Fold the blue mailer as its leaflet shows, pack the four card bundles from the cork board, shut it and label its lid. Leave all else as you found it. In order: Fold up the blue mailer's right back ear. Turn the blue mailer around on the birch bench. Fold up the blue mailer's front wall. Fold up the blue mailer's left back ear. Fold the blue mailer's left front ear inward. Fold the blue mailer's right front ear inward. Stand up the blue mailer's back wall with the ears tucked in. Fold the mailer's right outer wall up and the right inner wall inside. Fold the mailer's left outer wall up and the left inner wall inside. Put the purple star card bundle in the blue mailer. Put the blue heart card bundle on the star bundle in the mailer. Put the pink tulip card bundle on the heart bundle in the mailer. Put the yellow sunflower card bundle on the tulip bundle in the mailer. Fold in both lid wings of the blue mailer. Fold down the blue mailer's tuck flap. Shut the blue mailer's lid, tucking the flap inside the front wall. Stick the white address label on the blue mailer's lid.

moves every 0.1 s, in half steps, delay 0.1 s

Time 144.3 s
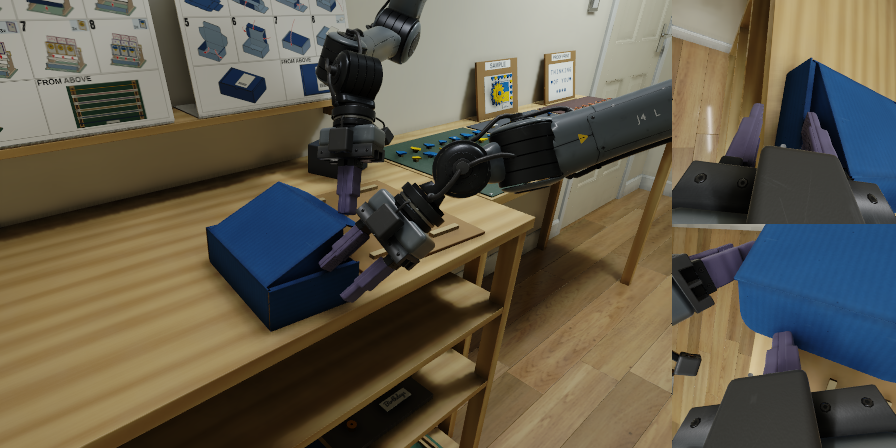C526 R504578427497587450412521543000e528522538 L500588392430570485445461574045e624518404

hold
hold
R504500501
hold
R504502501
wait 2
R498500502507488507500
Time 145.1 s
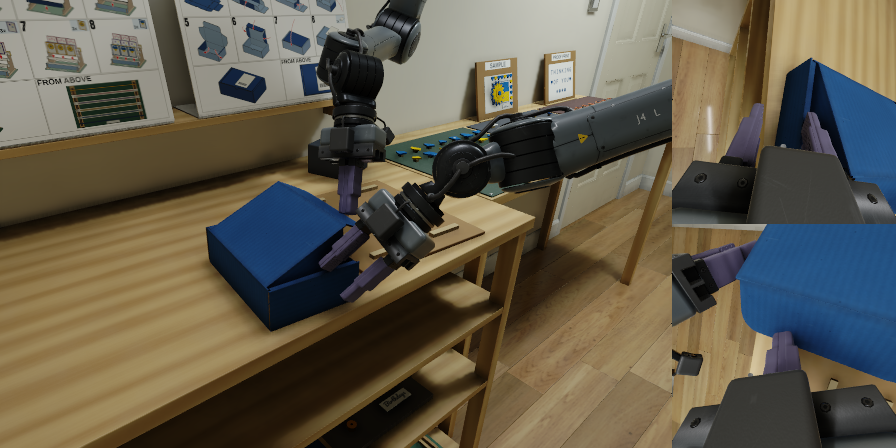C526 R504578426497587450412521543000e528522537 L500588392430570485445461574045e624518404

R492496499512476514500
R489492496514472515500
R488494498514470515510
R489492496513470517508
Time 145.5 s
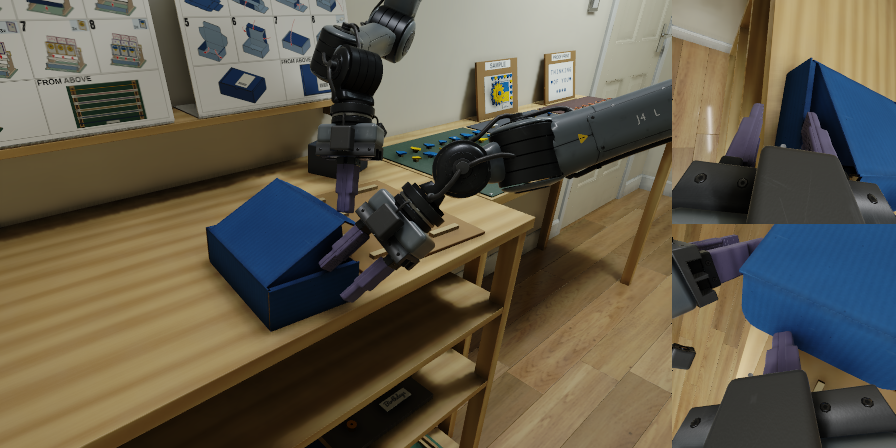C526 R503577426496590456406511531000e524521533 L500588392430570485445461574045e624518404

R489492496513472517513
R489492496513472517500
R487492496513470517519
R484492497513470517500
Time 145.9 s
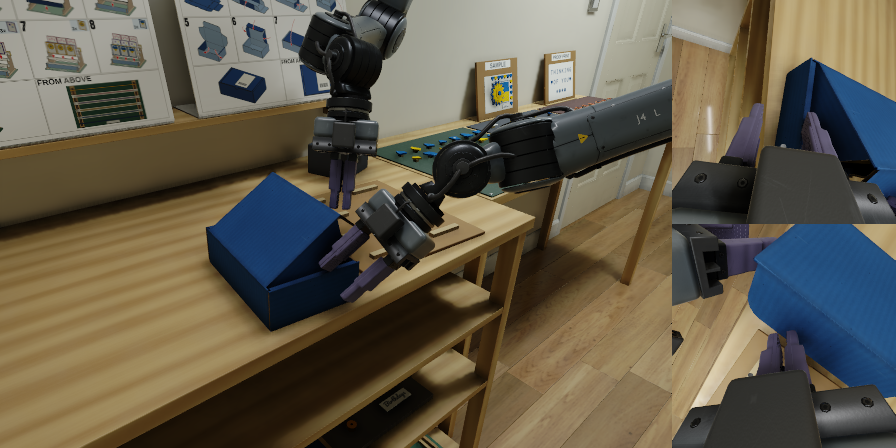C526 R501575425494593464400497509012e518518527 L500588392430570485445461574045e624518404

R484492497513472517508
R486494498515472517500
R487494496515472517507
R489496496513472517500
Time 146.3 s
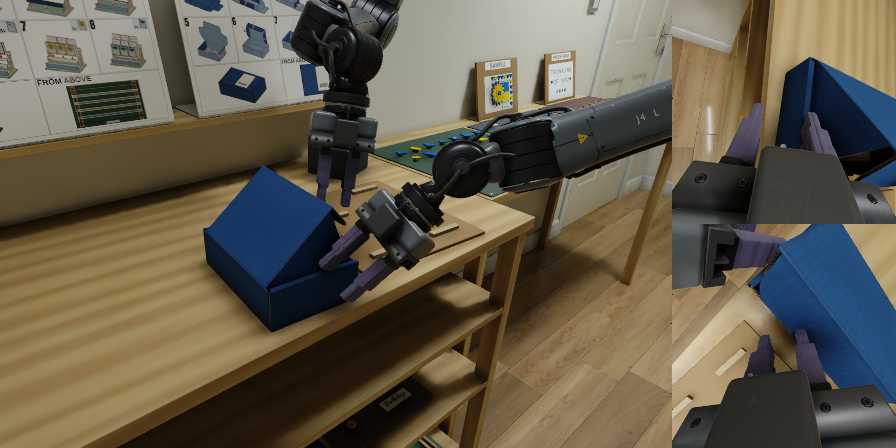C526 R498573424489595472402485486027e513515520 L500588392430570485445461574045e624518404

R489498496514470515507
R489500494514470515500
R489502494513470517500
R491504492513470517500
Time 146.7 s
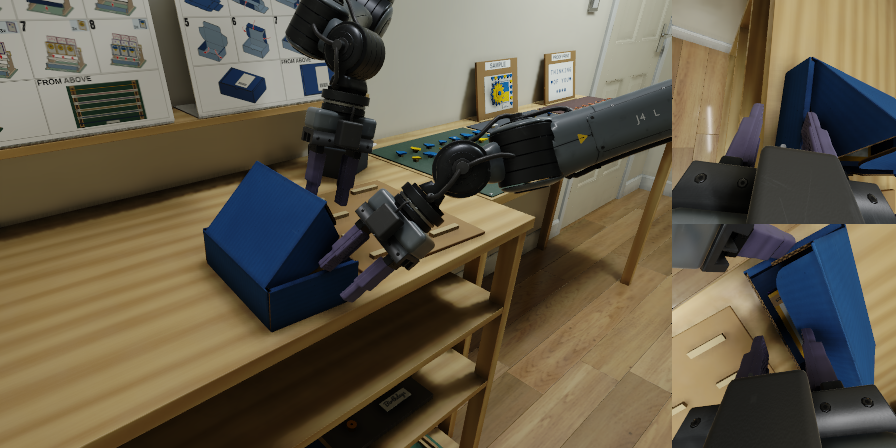C526 R495572423483596479410476463040e509512515 L500588393430570485445461574045e624518404

R491506492512472514500
R497504493507484507500
R501502496502494502500
hold
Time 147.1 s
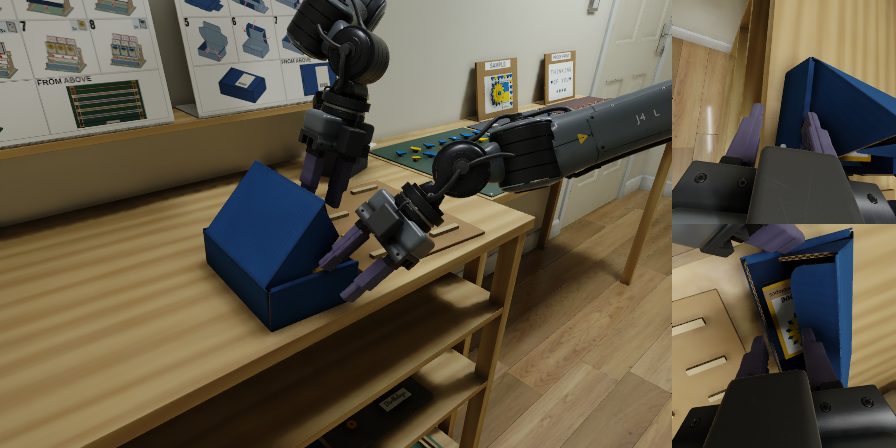C526 R493572423476596484421471445040e506508511 L500588392430570485445461574045e624518404

hold
hold
R511498506498496498500
R518496515498494498500
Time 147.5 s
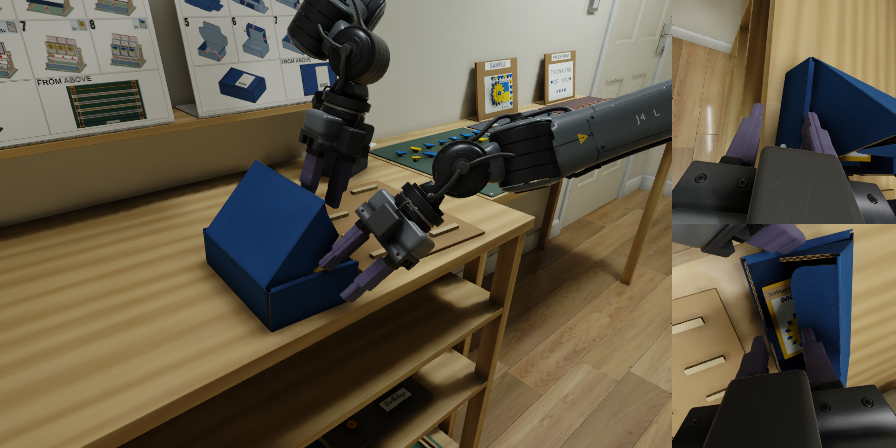C526 R493572422476596484422471444040e506508511 L500588392430570485445461574045e624518404

R521500518
R521508518 L509512504499502494460
R522512516 L511482498508506491460
R518514515 L509448494518510489460
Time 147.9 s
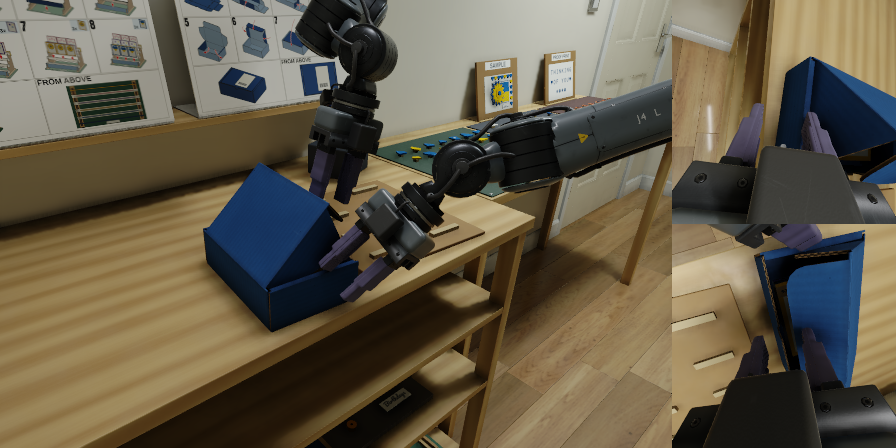C526 R497572426477596482423471443040e507510515 L501588393431571487445461574044e624518404

R509508506 L492428486524514490500
L480434486526516490460e460474464
L476440488528514491500e446470464
L477444490528514491500
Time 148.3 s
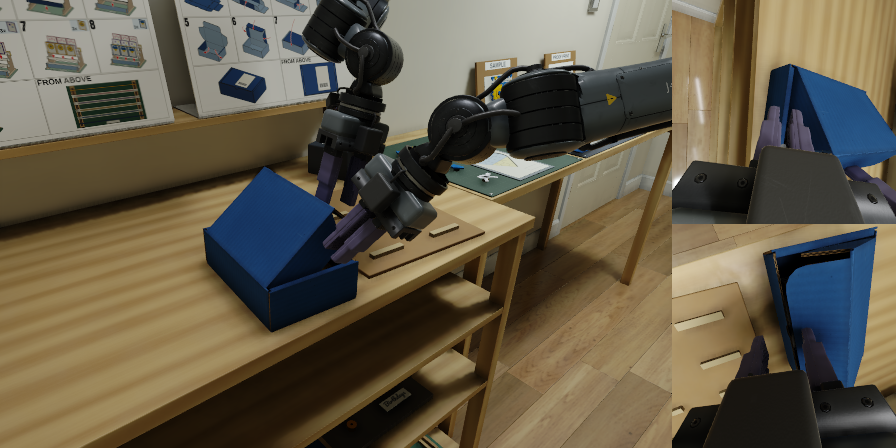C526 R499574427477596482423471443040e508511516 L499574390436577507449451571004e621514397

L476446496528516491500
L473450503528516491500
L465462524528514491500
L462476544528514491500
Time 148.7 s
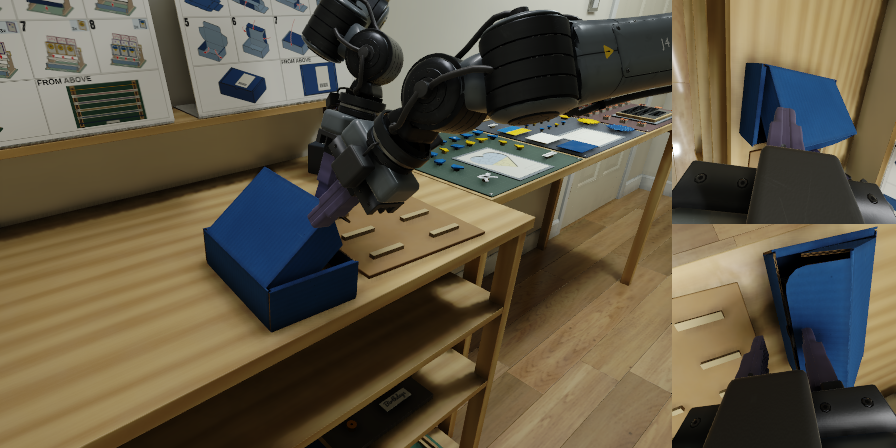C526 R499574427477596482423471443040e508511516 L493563390443577530453440565000e606507391

L472498556522512492500
L485516552513508494500
L503530541507504497500
L514530523
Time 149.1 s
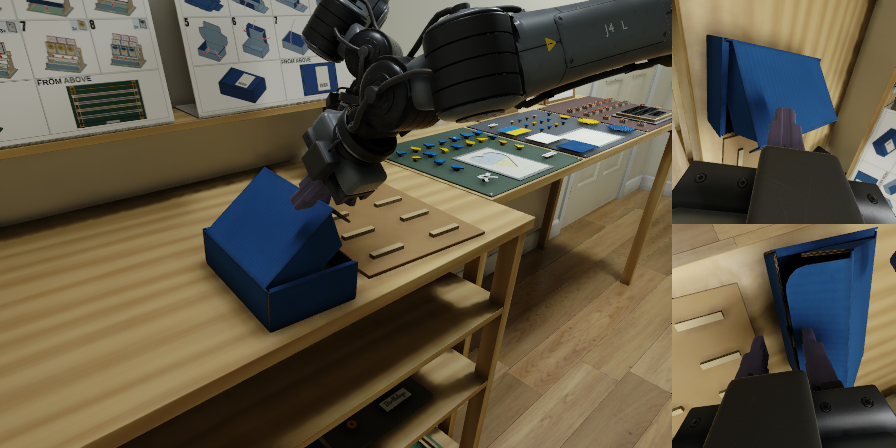C526 R499573427477596482423471443040e508511516 L488563402450574545454434559000e592501393

L514520511
hold
hold
R496512497 L502504500
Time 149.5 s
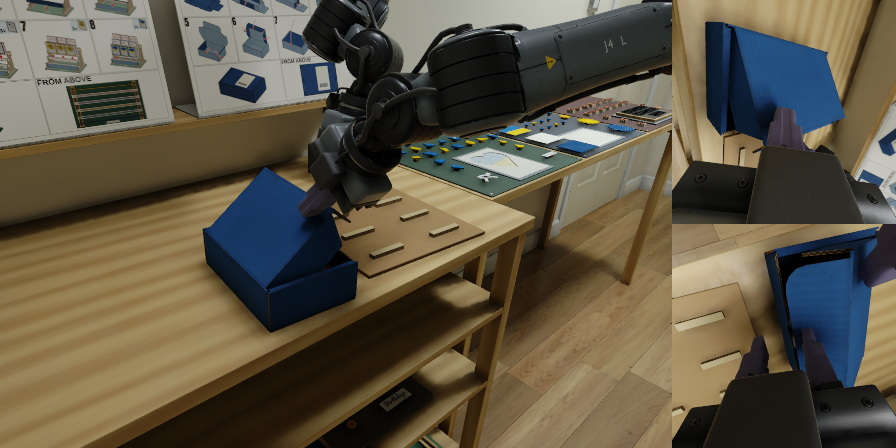C526 R499574427477596482423471443040e508511516 L490566404450574545454433559000e594503395

R494522497 L504508501
R493526495 L508510503
R491526494 L508510503
R493522495 L507510505
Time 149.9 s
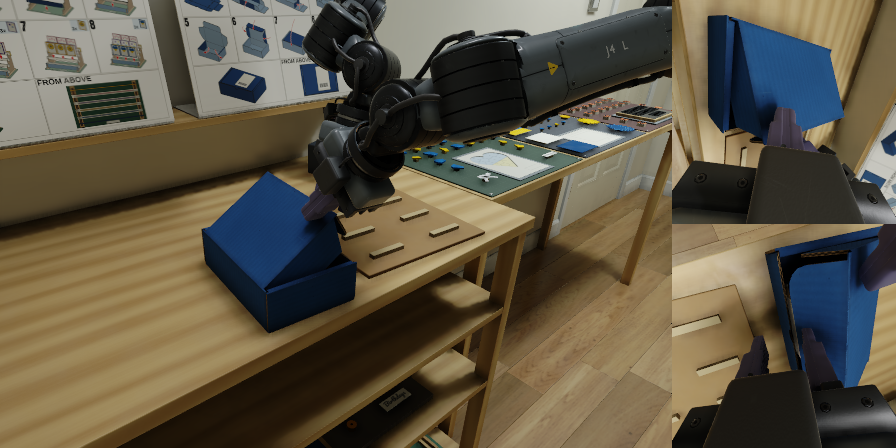C526 R498578426477596483423471443040e506510517 L492568404450574545454433559000e595504395

R494520497 L507512505
R498520500 L509514506
R498516500 L507512505
R498510500 L506508503
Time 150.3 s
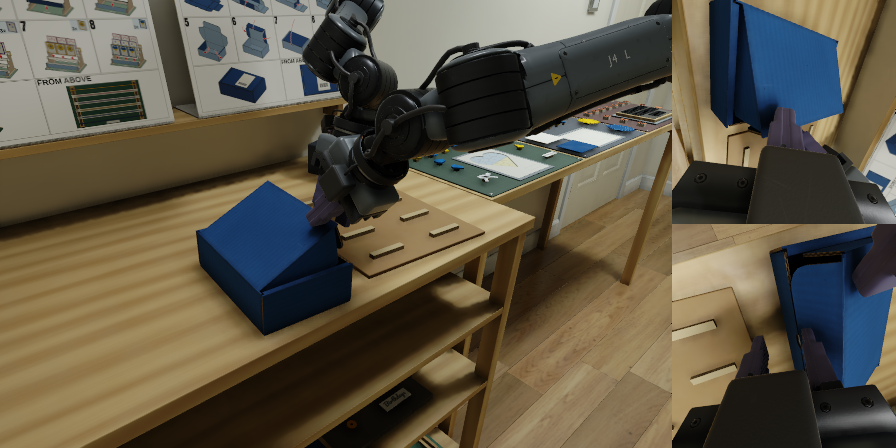C526 R497583426477596482423471443040e505509517 L493571405450574545454433559000e596505396

hold
L500500500
hold
R500498500
R507496505
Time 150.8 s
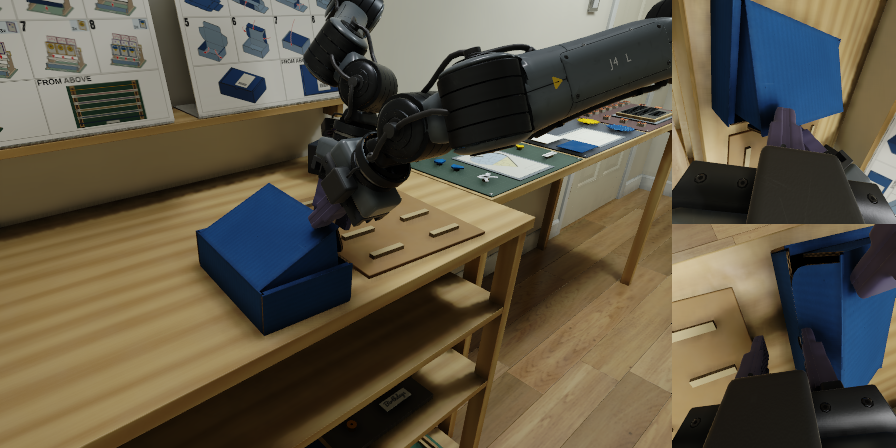C526 R497583426477596482423471443040e505509517 L494571406450574545454433559000e597506396

R516492513
R520488516
R520488516
R514498511
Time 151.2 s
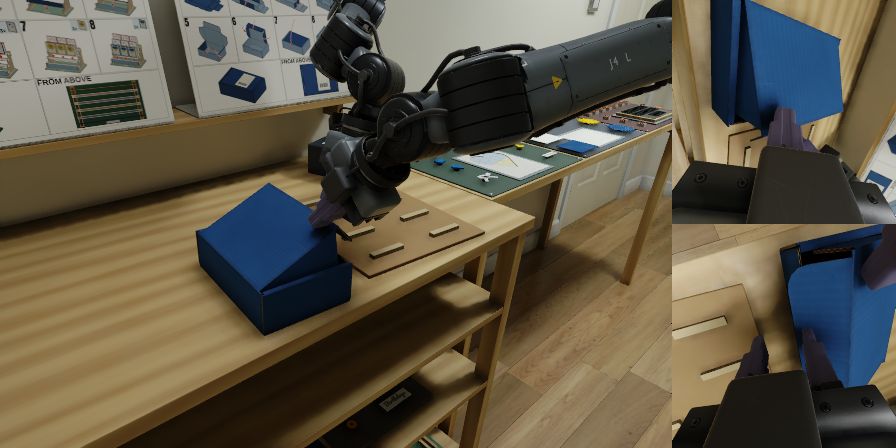C526 R501581429477596482423471443040e506510519 L494571406450574545454433559000e597506396

R507510505
R495520495
R482524487
R477522482
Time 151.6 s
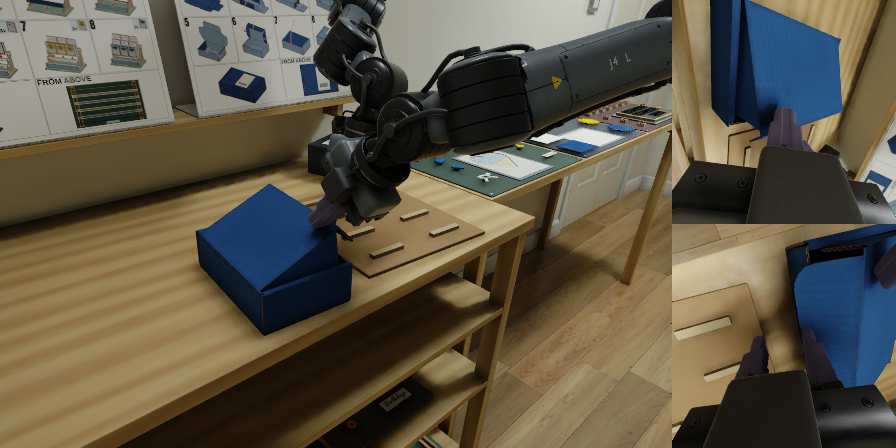C526 R501584429477596482423471443040e506511520 L494571406450574545454433559000e597506396

R477516482
R482508485
R486504489
R491502494
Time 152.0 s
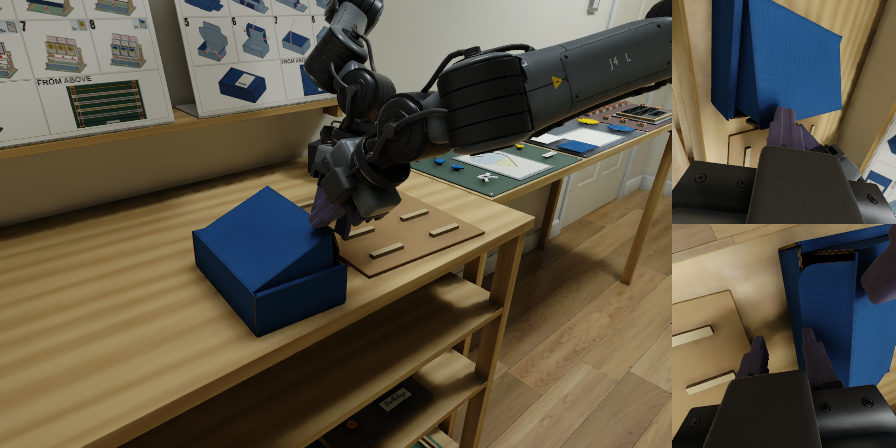C526 R496587425477596482423471443040e505509516 L494571406450574545454433559000e597506396

hold
hold
R511494508
R520484514500500502500
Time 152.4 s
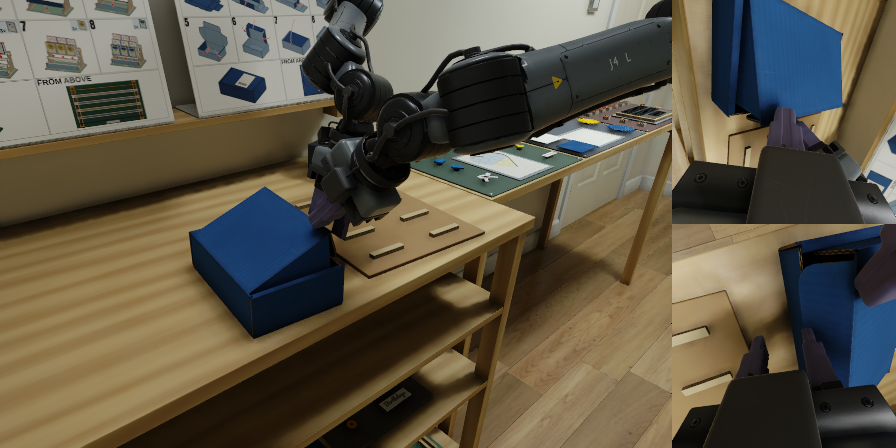C526 R496587425477596482423471443040e504508515 L494571406450574545454433559000e597506396

R518468513497500506500
R505456507494502509500
R487460494492502511500
R471470479492502511500
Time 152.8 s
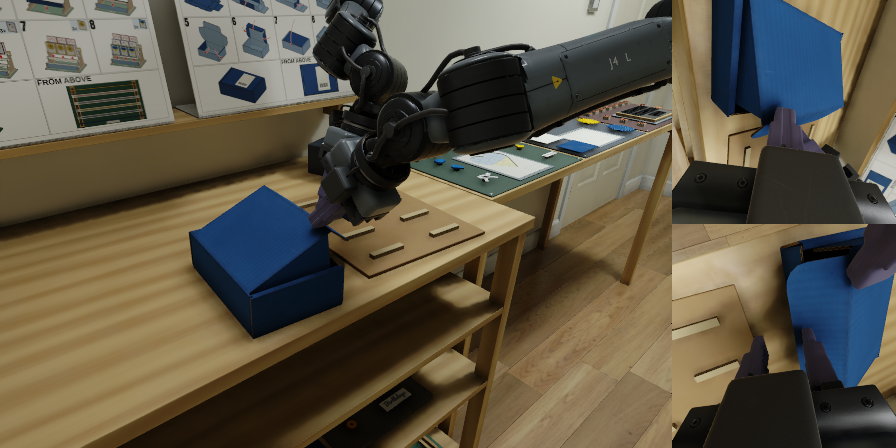C526 R498579427472594480424465444040e505510520 L494571406450574545454433559000e597506396

R462476473492500511500
R462482473492500509500
R467492478495500505500
R473498483 L501500496500498500540
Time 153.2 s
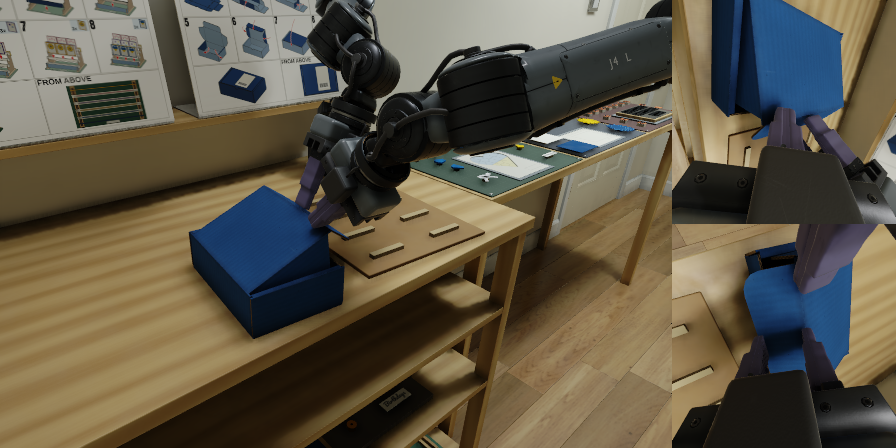C526 R490574422465590475427457447040e500506519 L494571406450574545454433559000e597506396

R482502489 L509492473493496503540
R489502494 L517486448483492505540
R499502496 L517500442476488508540
L509514449472486509540
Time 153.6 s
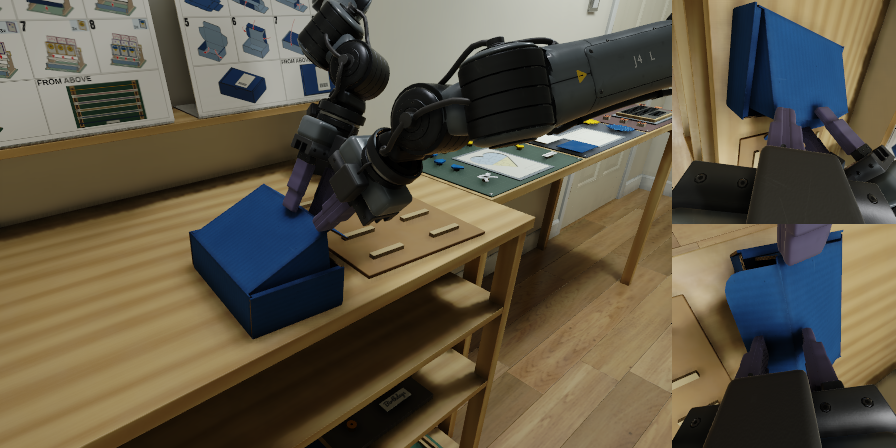C526 R487575420465590474427456447040e499505517 L496570398446576536453437562000e602507394

L506520454470486511538
L503522458470486511500
L502530468470486509500
L496534479472486511500
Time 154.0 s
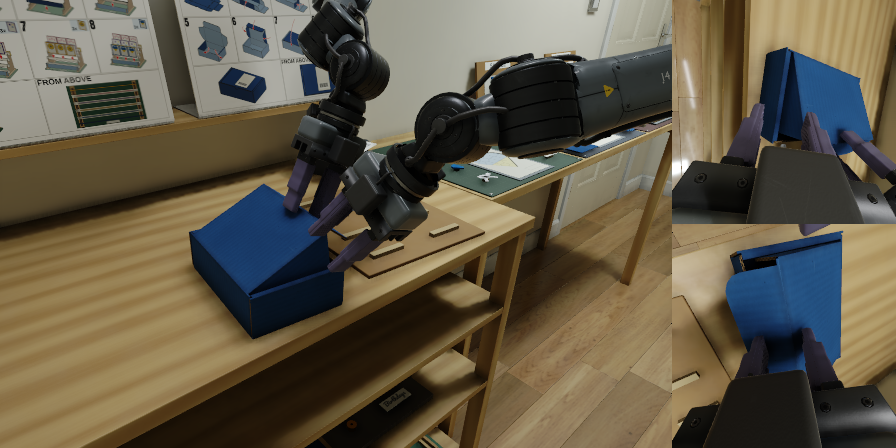C526 R487575419465590474427456447040e499504517 L497575388438577513450449570044e613512395

L494540491472486511500
L492544501472486509500
L488546512477490506500
L487542518485492505500
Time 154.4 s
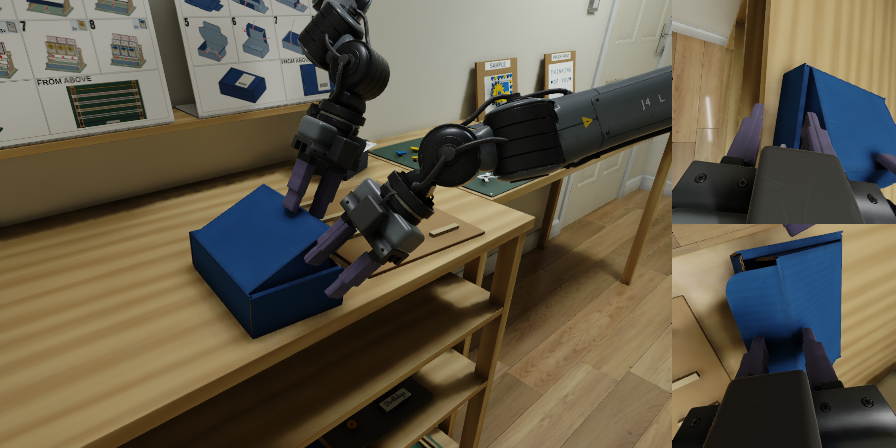C526 R487575420465590474427456447040e499504517 L496584387432573490446460574044e618516400

L496532513
L507524507
hold
L509520504
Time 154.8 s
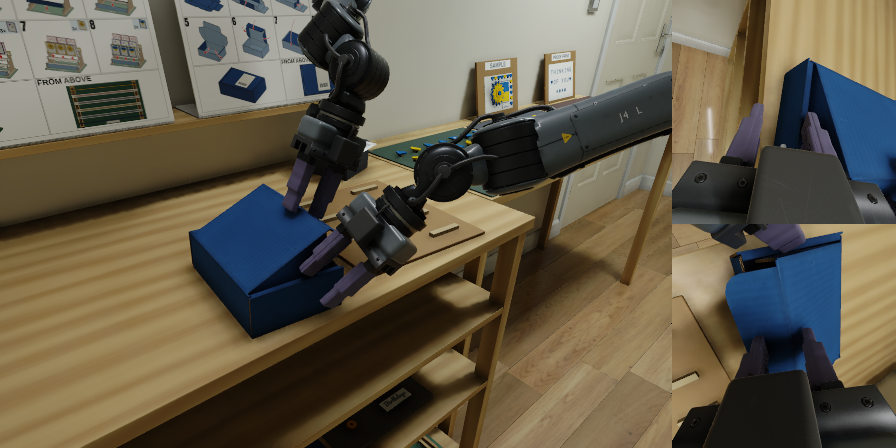C526 R487575419465590474427456447040e499504517 L494588388430570485446461575045e617517404

hold
hold
R494506497
R489510494
R487510492
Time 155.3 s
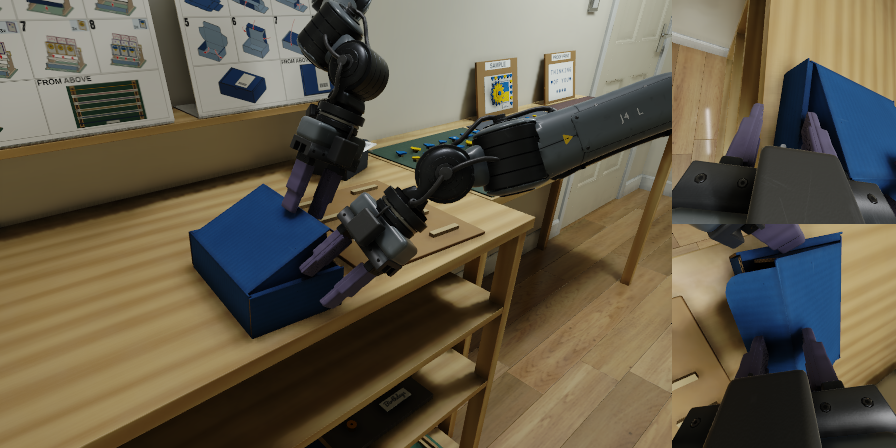C526 R486575419465590474427456447041e499504517 L494588388429569486446460574045e617517404

R485508491e493490484
R486506489
R485504491
hold
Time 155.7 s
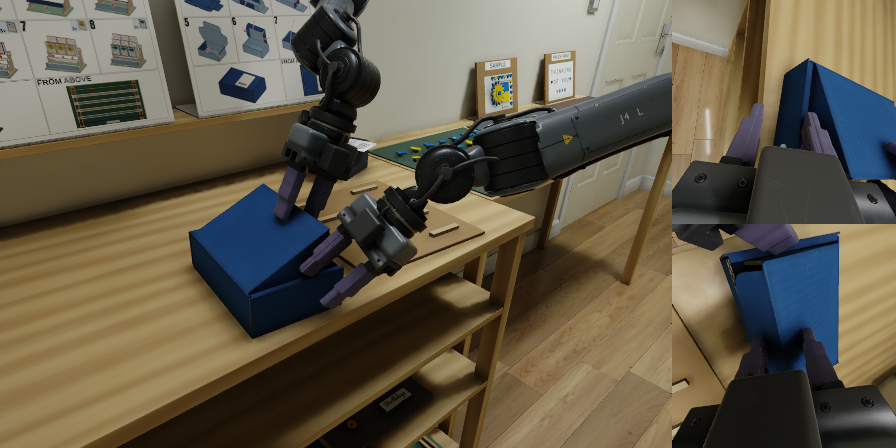C526 R483577417465590474427457447041e498503514 L494588388429569486446460574045e617518404

hold
R498500500
hold
R498502500
R500508500
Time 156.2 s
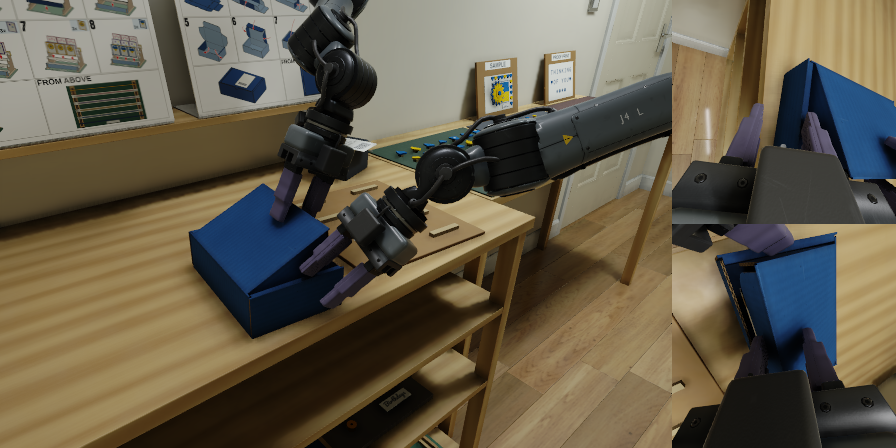C526 R483577416465590474427457447041e497502513 L494588388429569486446460574045e617518405

R502516502
R505520505
R507522507
R510524510
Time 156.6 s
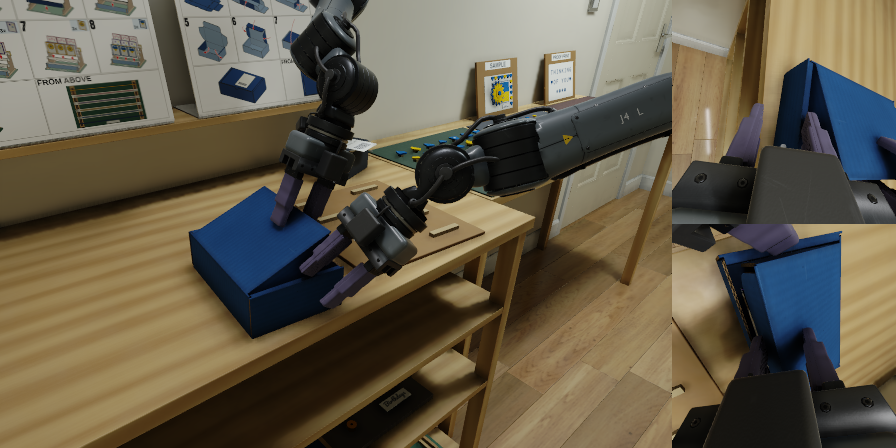C526 R483580417465590474427456447042e498503513 L494588388429569486446460574045e617518405

R514520513
R519514518
R521508518
R516506513
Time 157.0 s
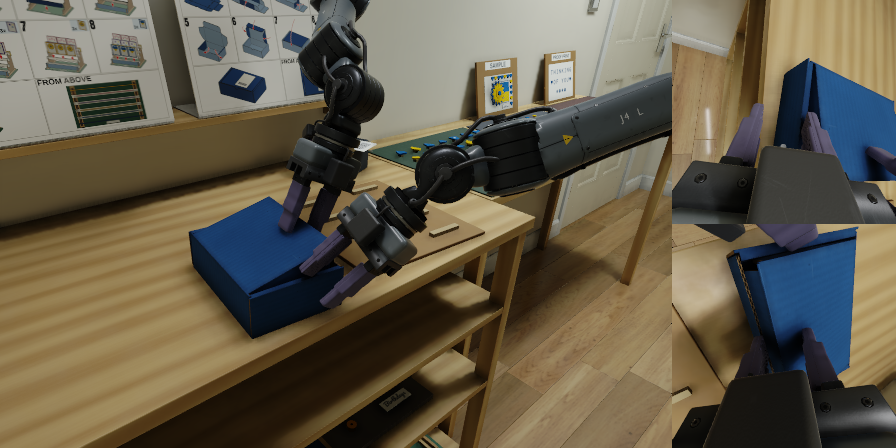C526 R486583419464590474427456447041e498503515 L494588388429569486446460574045e617518404

R509504506
hold
hold
R507516505
R509530506 L511512504
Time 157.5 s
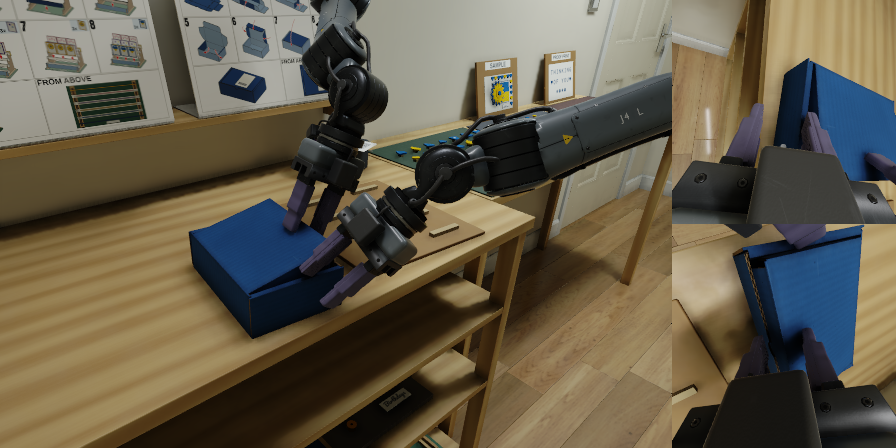C526 R487583420464590474427456447041e498504516 L494588388429569486446460574045e617518404

R509534506 L513476504e515496486
R506530503 L523438508501502494500e533494477
R504526501 L544432516509504497500e560496480
R500518500 L574458530516504499496e581500490
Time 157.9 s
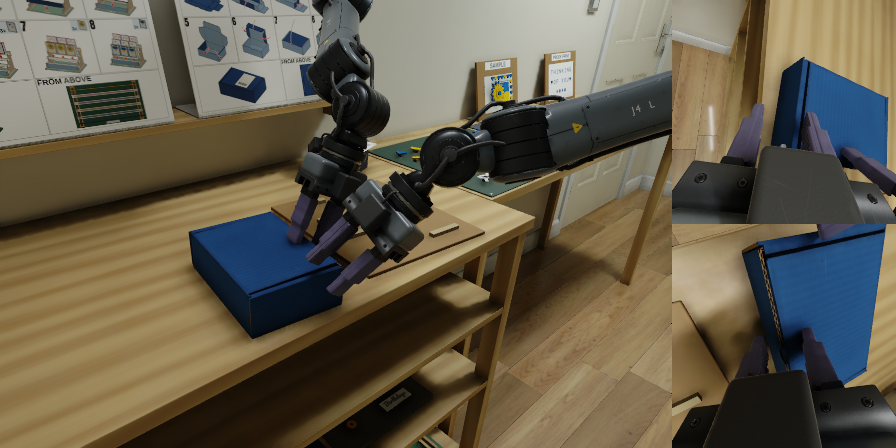C526 R488589421465590474427456447040e499504515 L497581390431571486446462575044e621517402

L590478545522506500500e590500498
R502506502 L589486557522506500500e587496503
R502480502502500498500 L581488567520506500500
R500448502502500498460 L574488576520506502500
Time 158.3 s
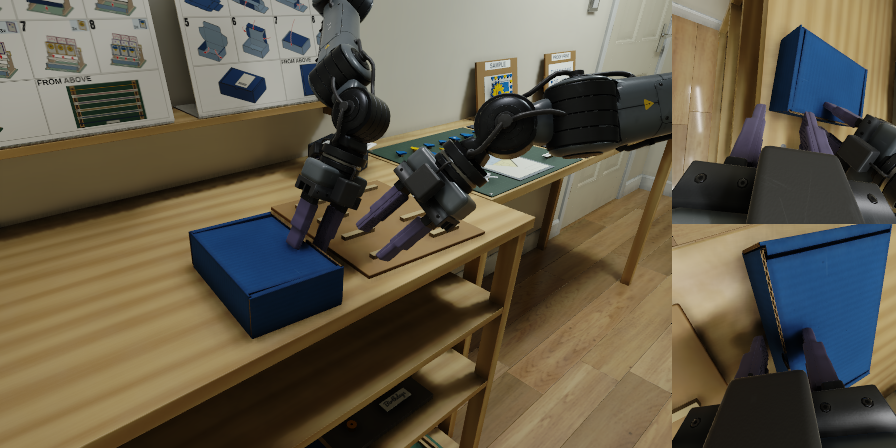C526 R488590420464590474427455447041e499504515 L514574398431572499448451570040e640517401

R488426498 L569488581520504502500
R476422496 L566486583520504500500
R457434490 L564488587520506500500
R438446485 L557490588520506502500
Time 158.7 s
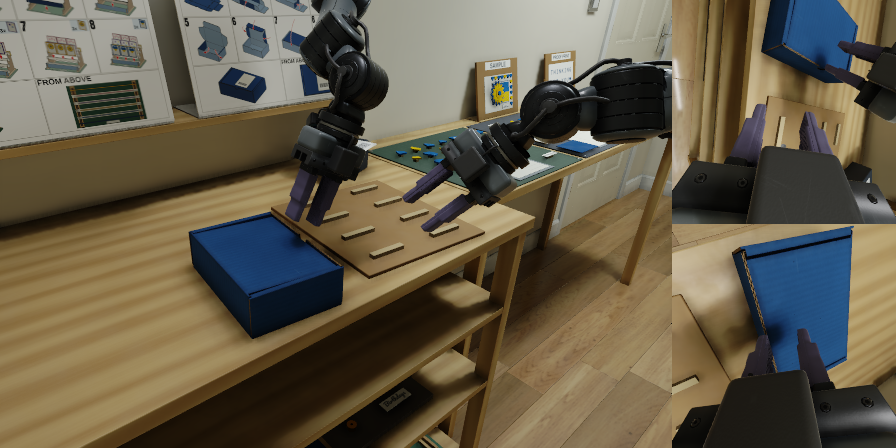C526 R486576420465590474427456447023e498504517 L531571416431571512450441564040e656515405

R428452481 L546490594520504502500e543492520
R428454481e478470476 L537492598520506500500e530496524
R430452481 L526494602520506500500e518504534
R434454484 L513496606520504502500e509510540
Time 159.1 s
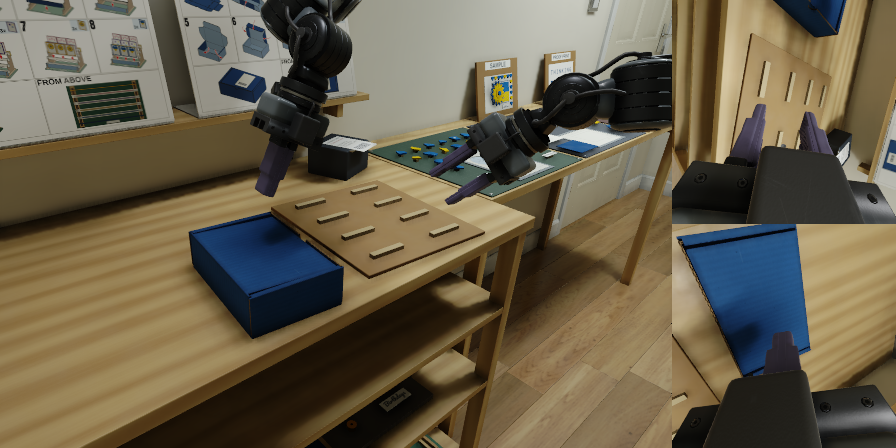C526 R471565417465590474427457447000e494499513 L542569437432568526453432556040e665514410

R461474491 L503498608520504502500e498516544
L495500607518506501500
R500502500 L491502606516506499500
L483502605518504499500
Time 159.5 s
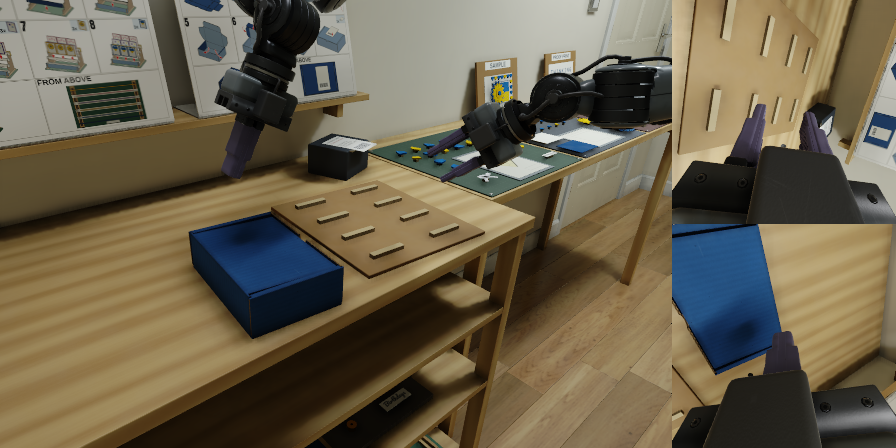C526 R462559414465590474427457447000e492495510 L543568461432563538455424547040e666517420

L479502604518504501500
L481502604516504501500
L483502605516504501500
L482502602516504501500
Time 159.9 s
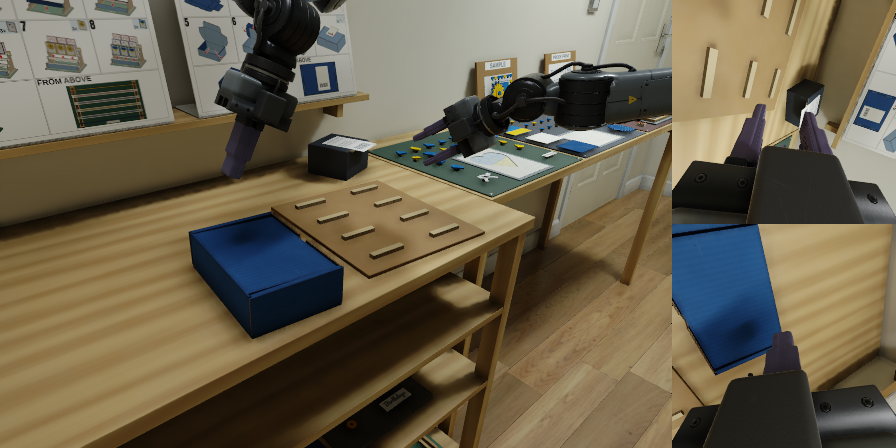C526 R462559414465590475427457447000e492495510 L539569484434557548456418537040e660521432

L482500602516504499500
L482500602518504499500
L481502604518504501500
L483502594516504501500
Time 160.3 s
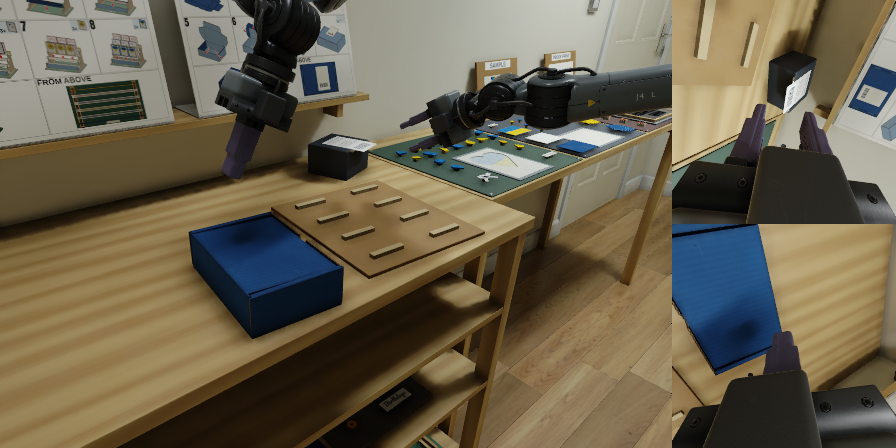C526 R462559414465590475427457447000e492495510 L535569507435550557457414528040e653523445

L490500557
L497500518
hold
hold
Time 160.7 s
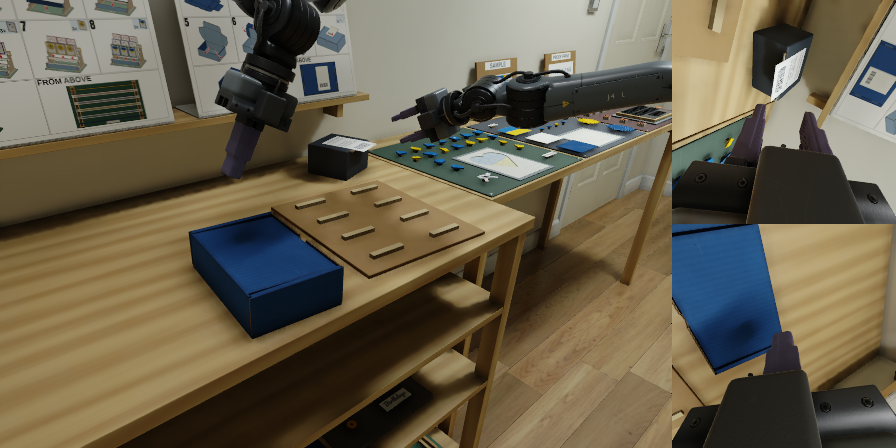C526 R462559414465590475427457447000e492495510 L533569521436546562458412522040e648523452

hold
hold
R498500500
hold
R498498500
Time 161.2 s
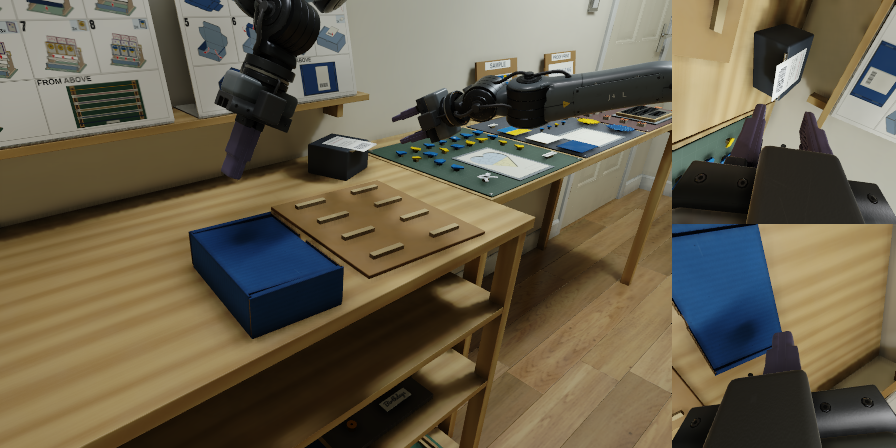C526 R462559414465590475427457447000e492495510 L533569521436546562458412522040e648523452

hold
hold
hold
B500496500
B501484500
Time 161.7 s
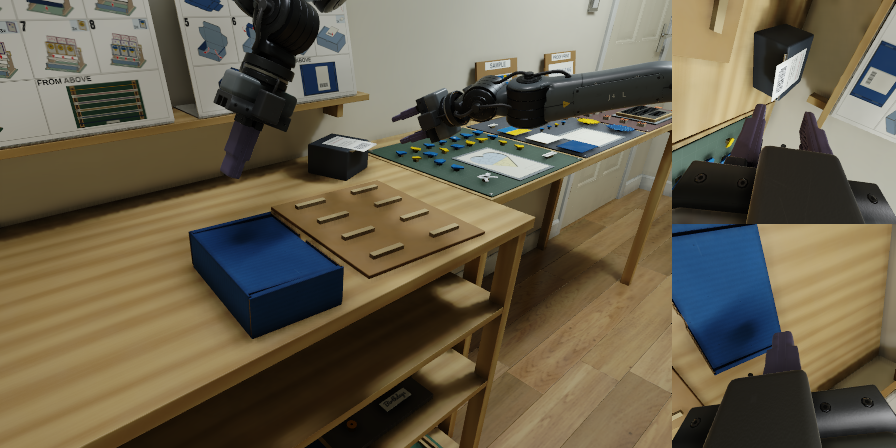C526 R462559414465590475427457447000e491495510 L533569521436546562458412522040e648523452

B501473500
B501471500
B501480500
hold
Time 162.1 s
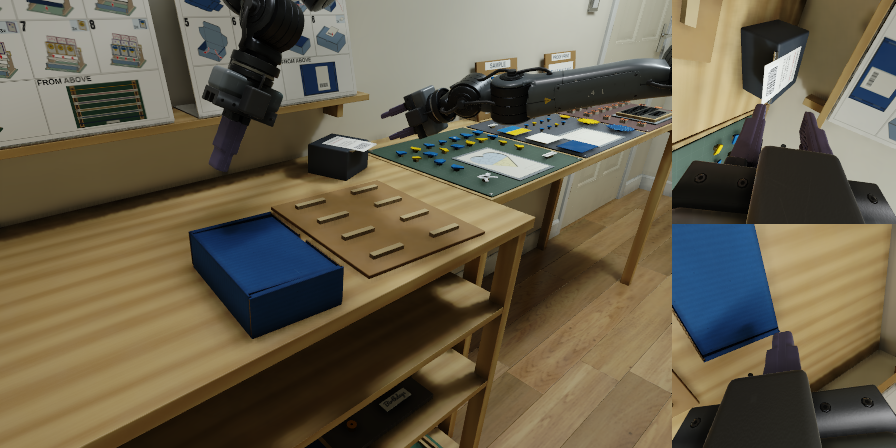C526 R455559422465590475427456447000e485495517 L526569528436546562458412522040e642523459

hold
hold
hold
hold
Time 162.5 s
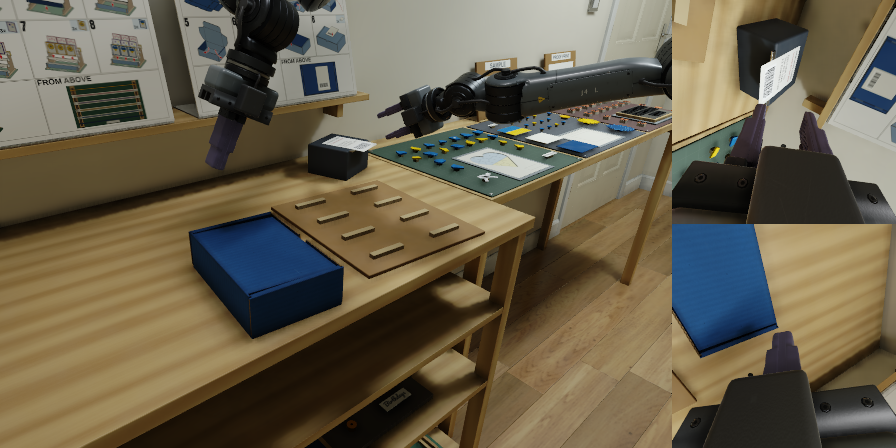C526 R454559422465590474427457447000e484495518 L525569529436546562458412522040e640523460

hold
L488532512506500511500
L475560526511500520500
L470556529509500518500
